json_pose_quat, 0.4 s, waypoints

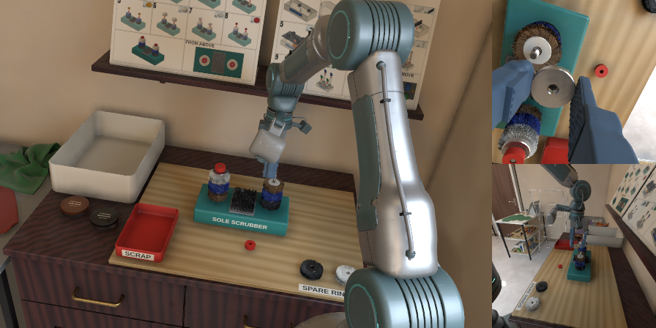R 582 149 204, -9 1 -100, -99 11 9, 38. Camera -409 270 855, 84 -5 -54, 1 -99 11
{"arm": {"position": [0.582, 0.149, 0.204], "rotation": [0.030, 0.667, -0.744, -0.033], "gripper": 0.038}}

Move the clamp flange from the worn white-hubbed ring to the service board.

{"arm": {"position": [0.494, 0.224, 0.095], "rotation": [0.031, 0.667, -0.743, -0.035], "gripper": 0.028}}
